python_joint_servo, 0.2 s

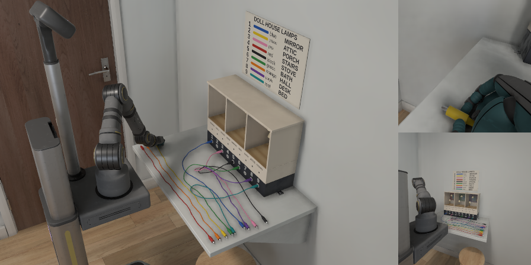R joints -64 48 -16 116 9 -29 60, 390 366 -2, 0 55 -83, 100 0 0, 2, tips 15 27 91, 16 49 92, 6 36 62. Torso joints 558. Base. Camera -234 -1272 1189, 40 74 -54, 88 -47 0
arm.servo_j([-1.120, 0.839, -0.285, 2.031, 0.158, -0.512, 1.050])
arm.gripper.move(0.002)
arm.move_thumb(0.015, 0.027, 0.091)
arm.move_index(0.016, 0.049, 0.092)
arm.move_middle(0.006, 0.036, 0.062)
torso.move(0.558)
base.move(0.000, 0.000, 0.000)

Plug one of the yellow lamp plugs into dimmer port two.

arm.servo_j([-1.120, 0.843, -0.284, 2.029, 0.158, -0.513, 1.050])
arm.gripper.move(0.000)
arm.move_thumb(0.016, 0.038, 0.085)
arm.move_index(0.017, 0.038, 0.085)
arm.move_middle(0.006, 0.037, 0.059)
